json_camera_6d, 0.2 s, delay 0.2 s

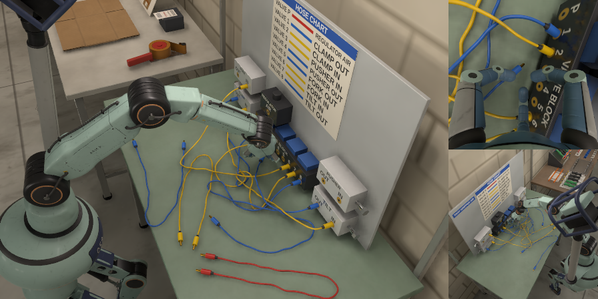R 136 7 1505, 12 25 96, 94 -33 -3, 28, tips 0 -22 132, 19 11 132, -19 12 132. Base. Camera 1105, 0 -72 -70
{"arm": {"position": [0.136, 0.007, 1.505], "rotation": [-0.313, -0.908, 0.279, 0.942, -0.335, -0.034], "gripper": 0.028, "thumb": [0.000, -0.022, 0.132], "index": [0.019, 0.011, 0.132], "middle": [-0.019, 0.012, 0.132]}, "base": [0.000, 0.000, 0.000]}

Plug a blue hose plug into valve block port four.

{"arm": {"position": [0.136, 0.016, 1.516], "rotation": [-0.336, -0.894, 0.296, 0.937, -0.348, 0.010], "gripper": 0.028, "thumb": [0.000, -0.022, 0.132], "index": [0.019, 0.011, 0.132], "middle": [-0.019, 0.011, 0.132]}, "base": [0.000, 0.000, 0.000]}
